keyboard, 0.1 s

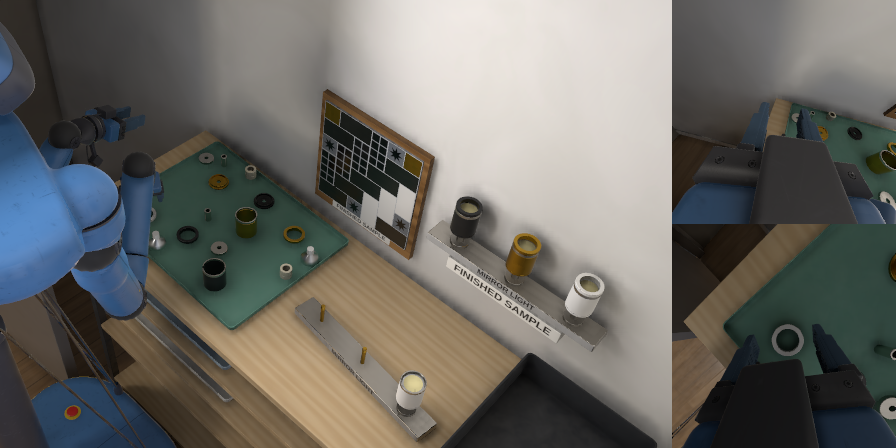R -398 1502 1462, -12 90 42, 96 0 28, 78. L -428 1340 1599, 55 32 77, 81 0 -58, 42. Base. Camera 1573, 5 73 68, 100 -8 0

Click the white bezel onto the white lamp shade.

R> d1 f8
